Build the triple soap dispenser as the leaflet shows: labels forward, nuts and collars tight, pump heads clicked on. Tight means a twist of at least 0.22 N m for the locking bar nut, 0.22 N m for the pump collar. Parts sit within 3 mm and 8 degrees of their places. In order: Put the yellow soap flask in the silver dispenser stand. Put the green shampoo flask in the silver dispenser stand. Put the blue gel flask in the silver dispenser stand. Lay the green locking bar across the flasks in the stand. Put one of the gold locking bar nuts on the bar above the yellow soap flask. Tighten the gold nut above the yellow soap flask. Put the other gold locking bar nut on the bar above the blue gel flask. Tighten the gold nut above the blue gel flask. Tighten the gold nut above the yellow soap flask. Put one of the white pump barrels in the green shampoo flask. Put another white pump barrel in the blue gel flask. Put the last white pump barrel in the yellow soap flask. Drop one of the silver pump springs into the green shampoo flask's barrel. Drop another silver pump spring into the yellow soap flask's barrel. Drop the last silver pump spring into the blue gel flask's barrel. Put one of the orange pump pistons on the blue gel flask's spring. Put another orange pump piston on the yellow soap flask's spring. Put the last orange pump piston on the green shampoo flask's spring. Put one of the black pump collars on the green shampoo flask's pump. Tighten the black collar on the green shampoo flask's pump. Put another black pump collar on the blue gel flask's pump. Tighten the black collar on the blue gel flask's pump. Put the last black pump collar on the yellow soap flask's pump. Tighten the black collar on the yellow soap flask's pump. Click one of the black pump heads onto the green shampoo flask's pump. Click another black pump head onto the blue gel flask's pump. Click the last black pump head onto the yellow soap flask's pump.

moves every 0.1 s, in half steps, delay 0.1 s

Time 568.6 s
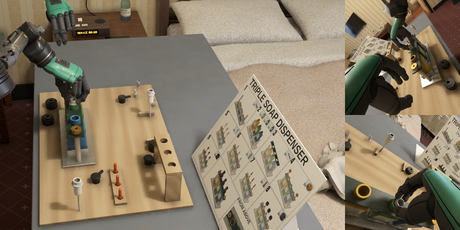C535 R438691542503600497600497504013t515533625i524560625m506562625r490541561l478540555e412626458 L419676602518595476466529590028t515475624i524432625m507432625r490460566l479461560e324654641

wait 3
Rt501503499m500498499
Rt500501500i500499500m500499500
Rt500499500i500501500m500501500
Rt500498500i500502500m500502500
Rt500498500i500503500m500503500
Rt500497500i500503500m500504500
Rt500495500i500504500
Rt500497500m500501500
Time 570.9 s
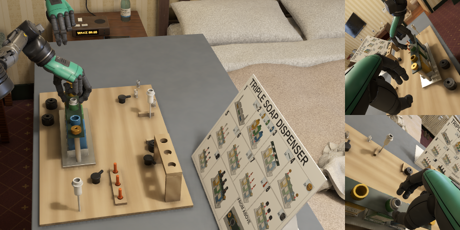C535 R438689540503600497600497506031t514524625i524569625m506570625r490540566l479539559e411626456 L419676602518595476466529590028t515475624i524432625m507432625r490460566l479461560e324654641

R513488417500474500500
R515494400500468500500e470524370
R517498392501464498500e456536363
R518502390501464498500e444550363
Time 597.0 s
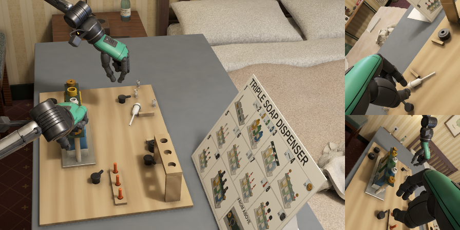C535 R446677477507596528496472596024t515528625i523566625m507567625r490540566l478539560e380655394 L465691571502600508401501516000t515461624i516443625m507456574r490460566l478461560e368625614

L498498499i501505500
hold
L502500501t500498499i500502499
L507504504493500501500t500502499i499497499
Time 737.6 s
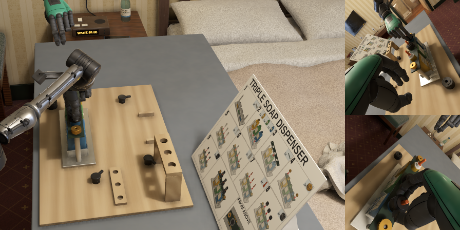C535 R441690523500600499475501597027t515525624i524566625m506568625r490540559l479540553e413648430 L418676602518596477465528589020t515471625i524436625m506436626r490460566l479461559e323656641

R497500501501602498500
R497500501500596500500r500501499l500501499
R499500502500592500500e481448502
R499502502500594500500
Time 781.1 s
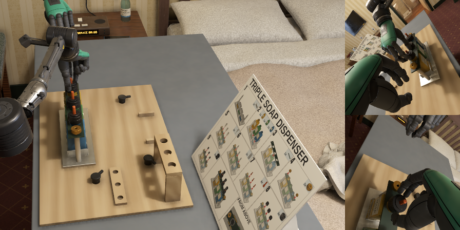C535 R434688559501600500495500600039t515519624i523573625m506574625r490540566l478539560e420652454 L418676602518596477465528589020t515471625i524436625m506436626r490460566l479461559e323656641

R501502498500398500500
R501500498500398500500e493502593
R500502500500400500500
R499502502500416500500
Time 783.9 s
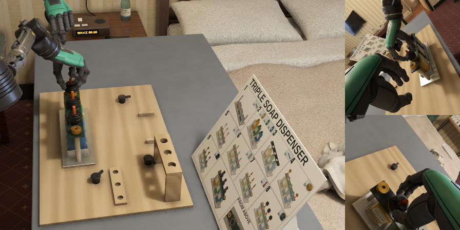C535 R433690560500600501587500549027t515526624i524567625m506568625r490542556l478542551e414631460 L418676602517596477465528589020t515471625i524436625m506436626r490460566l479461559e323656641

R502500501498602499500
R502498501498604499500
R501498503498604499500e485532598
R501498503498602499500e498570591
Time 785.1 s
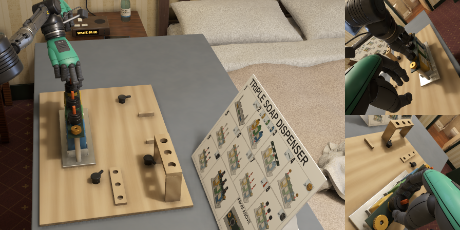C535 R434690560500600500554500416027t515525624i524567625m506568625r489542556l478542551e404639499 L418676602517596477465528589020t515471625i524436625m506436626r490460566l479461559e323656641

R500498500t503514497i499494499m500492498r500501500
Rt501506499i500497499m500497499
Rt500499500i500500499m500501500r500499500
Ri500501500r500499500
Rt500499500i500502500m500502500
Rt500498500i500502501m500502500
Rt500496500i500504500m500504500
Rm500503500
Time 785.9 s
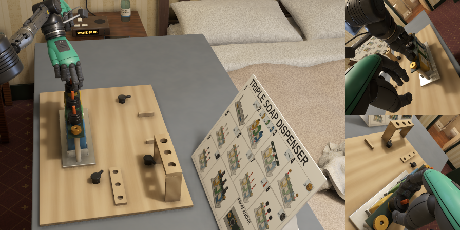C535 R434690560500600500554500416032t514523624i524569625m506571625r490542556l478542551e404639499 L418676602518596477465528589020t515471625i524436625m506436626r490460566l479461559e323656641

Rr500499504l500500503
Ri500501500l501498505
Ri500501500r500499507l501497504
R498498499500484500500t501500500l501498504
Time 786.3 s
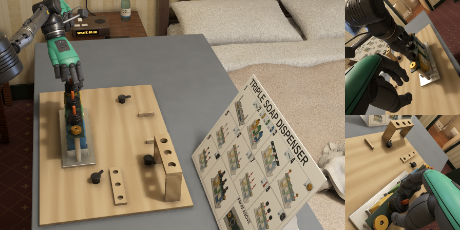C535 R434690560500600500554500416038t514520624i524573625m507574625r490541559l478541554e404639499 L418676602517596477465528589020t515471625i524436625m506436626r490460566l479461559e323656641

R498496499500462500500r500500504l500499504
R498494499500436500500l500500503
R498494499500414500500r500500502e530484432
R497496501500402500500
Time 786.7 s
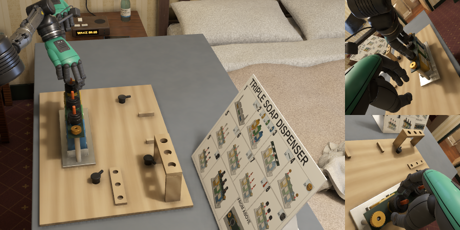C535 R434689560500600500574500433039t515520624i524573625m506574625r490540565l478539559e407636493 L418676602518596477465528589020t515471625i524436625m506436626r490460566l479461559e323656641

R497500501502400501500
R498498499502400501500
R496500498500400500500e524508405
R497500496500400500500
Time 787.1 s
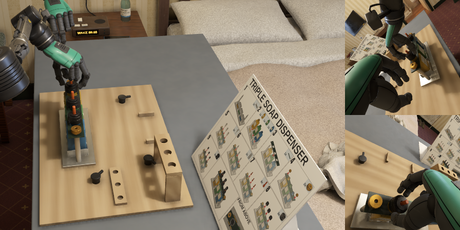C535 R434689561500600500600500499039t515520624i524573625m506574625r490540566l478539559e414635475 L418676602518596477465528589020t515471625i524436625m506436626r490460566l479461559e323657641

R499500497502400501500e515524418
R499502497502400501500
R501500498502400501500
R501500498501398503500
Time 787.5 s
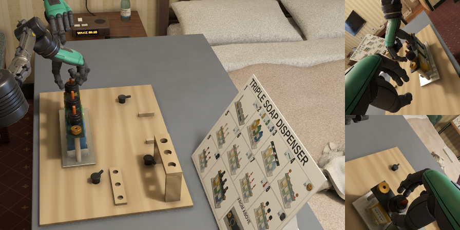C535 R433689560501600499574500567039t515520624i524573625m506574625r490540566l478539559e417640458 L418676602518596477465528589020t515471625i524436625m506436626r490460566l479461559e323656641

R503500499501400503500
R503500499501400503500
R503500499501400503500e508548529
R503502499501398503500
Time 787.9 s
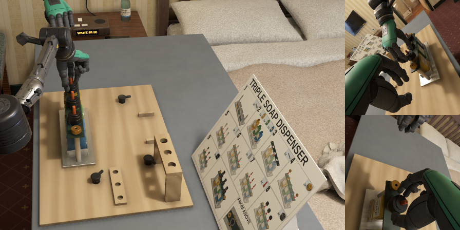C535 R433689560501600499510501599039t515520624i524573625m506574625r490540566l478539559e419652454 L418676602518596477465528589020t515471625i524436625m506436626r490460566l479461559e323656641

R501500498502398501500
R500502500502398501500e496510586
R500502500500400500500
R500502500500412500500
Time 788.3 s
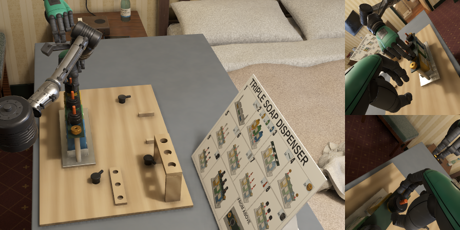C535 R434689559500600500440500580039t515520624i524573625m506574625r490540566l478539559e420658467 L418676602517596477465528589020t515471625i524436625m506436626r490460566l479461559e323656641

R500506500499430502500t500501500m500498500e477486585
R500504500497456501500t500505500i500496500m500495500
Rm500495500
Rt500504500i500496500m500495500
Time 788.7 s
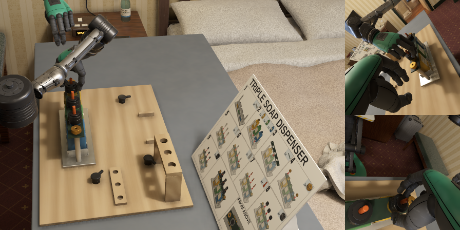C535 R434690560499600501408499540036t515521624i524573625m506572625r490540566l478539559e416655484 L418676602517596477465528589020t515471625i524436625m506436626r490460566l479461559e323656641

Rt500499500i500496500m500499500
Ri500496500
Rt500501500i499501500m500498499
Rt500508499i499498500m500495499r500500499l501500499
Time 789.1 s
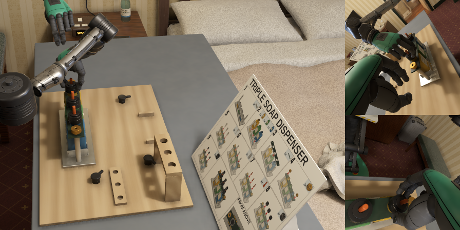C535 R434690560499600500408500539032t515522624i524568625m506570626r490540566l478539559e416655485 L418676602518596477465528589020t515471625i524436625m506436626r490460566l479461559e323656641

Rt501511498i499497499m500494498r500500497l501500497
R498500499500516500500
R498500499500538500500t501510498i500496499m500494498r500500497l501500497
R499500497500564500500t501511498i500495499r500500497l501501498e522504419
R499500497500586500500t502512497i499495499m499493498l501501498
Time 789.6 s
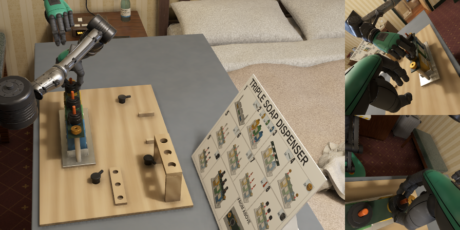C535 R434690560500600499414500551029t515525624i524568625m507568625r490540563l479539556e417656480 L418676603518596477465528589020t515471625i524436625m506436626r490460566l479461559e323656641

R498500499500598500500t502514497i499494499m499492498r500500497l500500498
R497500501501602498500m499492497l500500498e504476405
R497500501503602499500i499493498r500501497l500500498
R497500501502602501500m500492497l500501498e489440443
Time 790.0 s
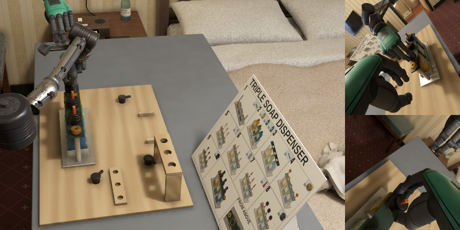C535 R434690560500600499464501593028t514525624i524568625m506568625r490540560l479540554e420654461 L418676602517596477465528589020t515471625i524436625m506436626r490460566l479461559e323656641

R497500501502602501500t503514496r500501498
R497500501501600498500
R497500501501598498500
R499500502500600500500r500501499l500501499
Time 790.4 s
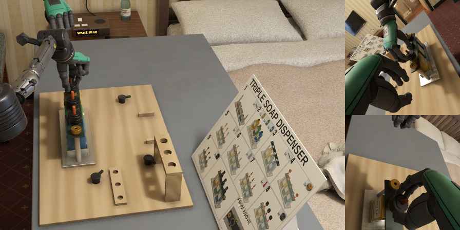C535 R433690560500600500536500593027t514525624i524568625m506568625r490541557l479541552e417641453 L418676602517596477465528589020t515471625i524436625m506436626r490460566l479461559e323656641

R498500504500602500500e481446560
R498500504498602499500
R501500503498602499500m500493498r499501499e476464591
R501500503498602499500
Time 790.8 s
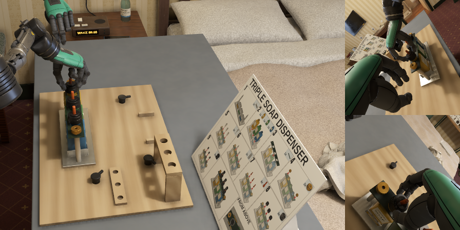C535 R434690560499600501589500546027t514525624i524568625m506568625r490542556l478542551e413630463 L418676602517596477465528589020t515471625i524436625m506436626r490460566l479461559e323656641

R501500503498602499500
R501498503498602499500e489534596
R501498503498602499500e501572590
R502500501498604499500
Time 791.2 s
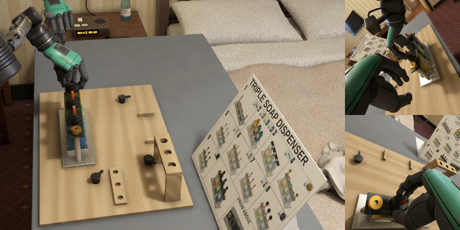C535 R434690560500600501596500474028t514525624i524567625m506568625r489543556l478542551e410630482 L418676602518596477465528589020t515471625i524436625m506436626r490460566l479461559e323656641

R500500500497592501500
R499500502497572501500e468510562
R499500502498546499500e473494540
R500498500
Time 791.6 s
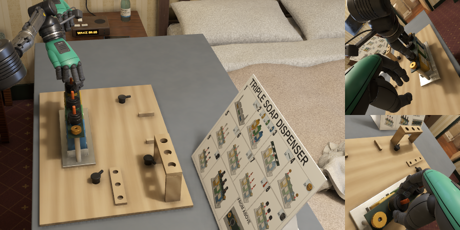C535 R434690560500600500561500421027t514525624i524567625m506568625r489543556l478542551e406639497 L418676602518596477465528589020t515471625i524436625m506436626r490460566l479461559e323656641

R500498500500506500500t505514497
hold
hold
Rt502507499i499497500m500497499
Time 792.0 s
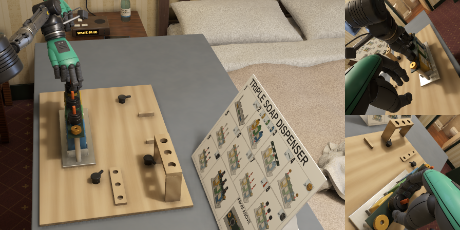C535 R434690560500600500553500415028t515525624i524568625m506568625r489543556l478542551e404639499 L418676602517596477465528589020t515471625i524436625m506436626r490460566l479461559e323657641

Rt499500500i500499500m500501500
Rt499499500i500501500
Rt500498500i500502500m500501500
Rt500498500i500502500m500502500
Rt500497500i500503500m500503500
Ri500502500m500503500
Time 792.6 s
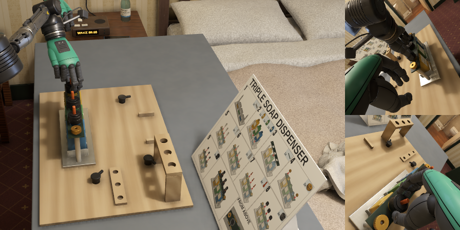C535 R434690560500600500553500415033t514522624i524570625m506571625r489543556l478542551e404639499 L418676602518596477465528589020t515471625i524436625m506436626r490460566l479461559e323657641

hold
hold
Rt501500500i500501500m500501500r500500503l500499504
R500498500500486500500r500499504l500499503
R498496499500464500500t501499500i500501500r500498507l501498506
